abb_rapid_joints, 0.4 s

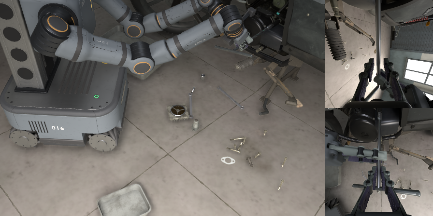R joints 56 -17 64 16 -94 153, 687 31 412, 32 50 -80, 71 -69 -15, 10. L joints 35 -1 84 42 -68 49, 713 66 406, 66 -63 -40, 29 -28 91, 26. Torso joints 71. Camera 441 -1080 1190, -3 70 -72, 100 5 1
T_ROB_R: MoveAbsJ [56.0,-16.6,64.1,16.2,-93.9,153.4], vmax, fine, tool0;
T_ROB_R: g_MoveTo 9.8;
T_ROB_L: MoveAbsJ [35.2,-1.1,84.4,42.0,-67.8,49.5], vmax, fine, tool0;
T_ROB_L: g_MoveTo 25.9;
Set_torso [70.6];

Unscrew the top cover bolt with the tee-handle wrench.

T_ROB_R: MoveAbsJ [56.0,-16.6,64.2,16.4,-94.0,153.3], vmax, fine, tool0;
T_ROB_R: g_MoveTo 0.0;
T_ROB_L: MoveAbsJ [35.3,-1.2,84.4,41.9,-67.8,49.5], vmax, fine, tool0;
T_ROB_L: g_MoveTo 1.1;
